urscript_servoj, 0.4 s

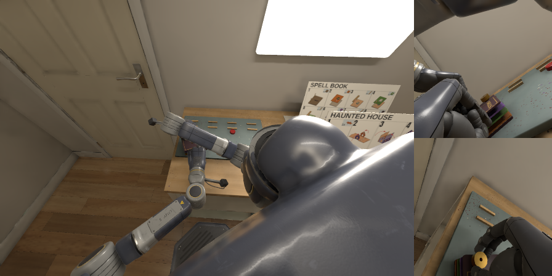R joints 42 38 -66 99 -1 -105 75, 503 -266 69, 0 1 -100, 59 -81 0, 18, tips 15 30 124, 24 63 125, 6 63 125, -10 42 56, -22 42 51. L joints -17 32 -80 78 -50 -51 88, 382 -271 52, 52 -44 -73, -56 47 -68, 0, tips 21 -44 80, 18 -46 124, 6 -43 74, -10 -40 66, -22 -39 60. Torso joints 573. Base. Head -41 52. Camera 90 -51 628, 46 -41 -79, -66 -75 0
servoj([0.7408, 0.6682, -1.1525, 1.7193, -0.0171, -1.8381, 1.3109]) # right
rq_move(209) # right
set_thumb([0.015, 0.030, 0.124]) # right
set_index([0.024, 0.063, 0.125]) # right
set_middle([0.006, 0.063, 0.125]) # right
set_ring([-0.010, 0.042, 0.056]) # right
set_little([-0.022, 0.042, 0.051]) # right
servoj([-0.2882, 0.5546, -1.3892, 1.3552, -0.8737, -0.8925, 1.5438]) # left
rq_move(255) # left
set_thumb([0.021, -0.044, 0.080]) # left
set_index([0.018, -0.046, 0.124]) # left
set_middle([0.006, -0.043, 0.074]) # left
set_ring([-0.010, -0.040, 0.066]) # left
set_little([-0.022, -0.039, 0.060]) # left
set_torso([0.573])
set_base([0.000, 0.000, 0.0000])
set_head([-0.7202, 0.9021])

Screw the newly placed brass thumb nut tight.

servoj([0.7244, 0.6789, -1.1246, 1.6880, -0.0261, -1.8670, 1.3443]) # right
rq_move(247) # right
set_thumb([0.017, 0.045, 0.119]) # right
set_index([0.023, 0.055, 0.123]) # right
set_middle([0.005, 0.056, 0.122]) # right
set_ring([-0.011, 0.043, 0.056]) # right
set_little([-0.021, 0.042, 0.051]) # right
rq_move(254) # left
set_index([0.017, -0.048, 0.125]) # left
set_little([-0.022, -0.039, 0.061]) # left
set_base([0.000, 0.000, -0.0002])
set_head([-0.7190, 0.9020])
